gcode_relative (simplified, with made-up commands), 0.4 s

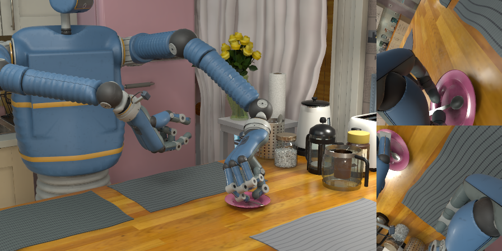R 692 278 211, -33 94 -2, 6 0 -100, 10, tips 26 49 198, 29 100 200, 11 70 120, -18 65 106. L 951 405 25, 46 13 -88, -34 94 -4, 6, tips 30 -52 176, 32 -98 178, 11 -70 119, -18 -64 107. Camera 2397 -384 627, -91 36 -22, 37 93 -1

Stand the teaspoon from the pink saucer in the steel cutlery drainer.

T1 G91 G1 X-0.4 Y-0.5 Z0.3 A0.0 B0.0 C0.0 S9.8
T2 G91 G1 X-0.2 Y-0.4 Z-4.4
